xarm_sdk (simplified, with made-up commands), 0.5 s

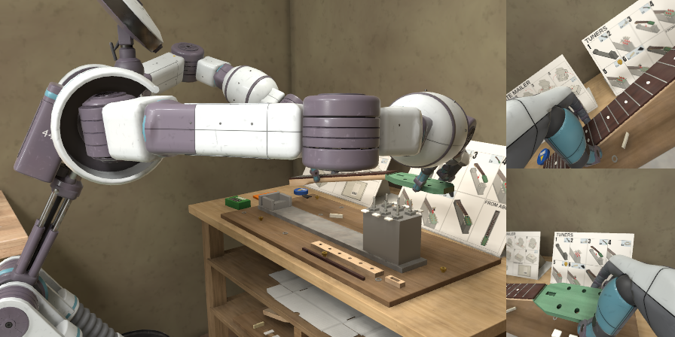R 849 -215 211, -10 57 -82, 98 18 1, 44, tips 21 15 153, 21 102 155, 9 55 78. L 766 201 151, 3 1 -100, -98 -18 -3, 28, tips 22 -25 153, 22 -91 155, 9 -56 78. Base. Camera -19 -1274 566, 33 92 -23, 94 -35 -4
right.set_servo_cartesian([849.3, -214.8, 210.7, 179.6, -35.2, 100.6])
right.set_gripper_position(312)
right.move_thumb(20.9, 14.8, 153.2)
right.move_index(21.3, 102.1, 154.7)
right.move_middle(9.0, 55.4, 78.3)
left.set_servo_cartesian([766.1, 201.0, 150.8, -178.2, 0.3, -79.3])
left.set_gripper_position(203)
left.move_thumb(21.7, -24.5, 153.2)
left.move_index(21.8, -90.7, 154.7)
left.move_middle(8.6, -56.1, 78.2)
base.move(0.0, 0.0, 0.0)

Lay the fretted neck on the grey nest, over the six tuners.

right.set_servo_cartesian([764.9, -224.6, 217.4, 179.6, -34.8, 101.0])
right.set_gripper_position(205)
right.move_thumb(22.5, 30.2, 151.6)
right.move_index(23.6, 86.5, 153.8)
right.move_middle(9.0, 55.4, 78.1)
left.set_servo_cartesian([682.3, 192.2, 154.6, -178.6, -0.3, -79.3])
left.set_gripper_position(93)
left.move_thumb(22.4, -39.7, 150.8)
left.move_index(23.8, -75.2, 152.3)
left.move_middle(8.6, -56.1, 78.1)
base.move(0.1, 0.1, 0.0)
